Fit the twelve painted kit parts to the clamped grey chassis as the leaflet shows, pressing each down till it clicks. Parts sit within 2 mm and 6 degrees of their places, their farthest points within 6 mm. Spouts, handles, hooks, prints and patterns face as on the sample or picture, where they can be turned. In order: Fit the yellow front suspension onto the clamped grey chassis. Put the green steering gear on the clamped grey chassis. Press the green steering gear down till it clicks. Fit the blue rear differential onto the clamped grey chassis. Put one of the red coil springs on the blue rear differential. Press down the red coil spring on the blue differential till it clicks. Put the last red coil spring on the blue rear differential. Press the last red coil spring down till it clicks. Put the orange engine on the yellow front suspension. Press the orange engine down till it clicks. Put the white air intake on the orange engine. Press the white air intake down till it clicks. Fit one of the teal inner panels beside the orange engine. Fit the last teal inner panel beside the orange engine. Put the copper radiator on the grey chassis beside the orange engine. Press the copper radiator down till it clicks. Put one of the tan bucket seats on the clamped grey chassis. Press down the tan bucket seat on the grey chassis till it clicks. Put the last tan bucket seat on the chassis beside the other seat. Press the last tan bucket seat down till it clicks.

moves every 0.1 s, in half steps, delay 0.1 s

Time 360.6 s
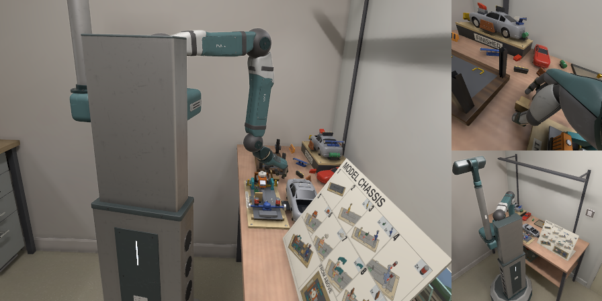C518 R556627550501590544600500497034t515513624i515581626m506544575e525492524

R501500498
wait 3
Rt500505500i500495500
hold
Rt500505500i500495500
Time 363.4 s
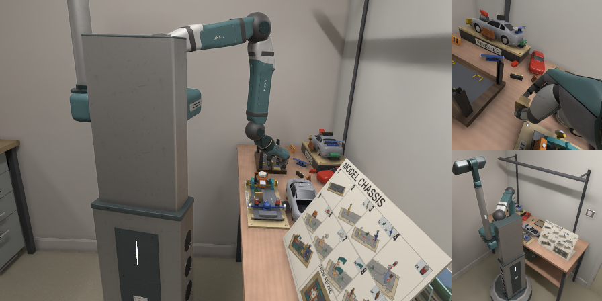C518 R556612543497595532600502504018t515523624i515568625m507545563e524474519

R490450407453464515500
R486454409456462517500
R482454411459458520500
R477454411462456523500
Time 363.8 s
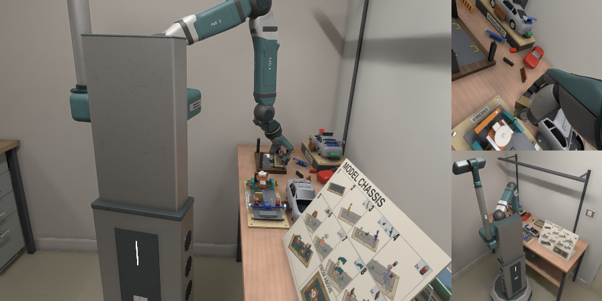C518 R553601523482598497594518528018t515523624i515568625m507545563e520458507

R472456413465454525500
R467458416469452526500
R464458419475450529500
R460458423479450530500
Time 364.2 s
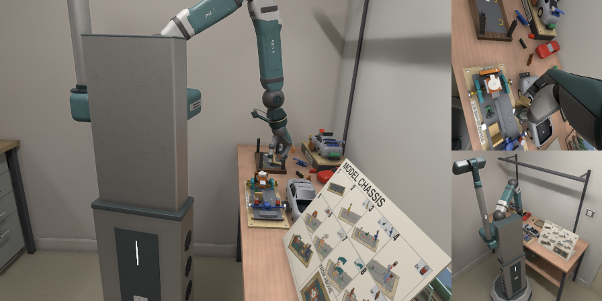C518 R546593506472591471578539549018t515523624i515568625m507545563e517450500

R458458429485450529500
R462464440491456526500
R470472455494466522500
R481484473497478516500
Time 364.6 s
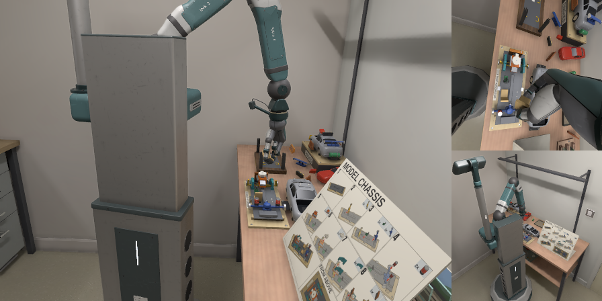C518 R537584491469581450546559567018t515523624i515568625m507545563e511442491

R492494488
hold
hold
hold
B506500500
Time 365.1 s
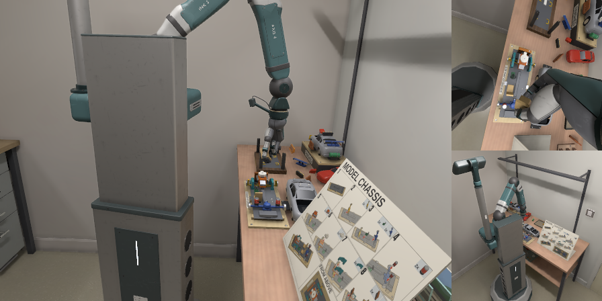C518 R536583489468580449542560568018t515523624i515568625m507545563e511442491

B516500500
B529500499
B540500497
B549500496
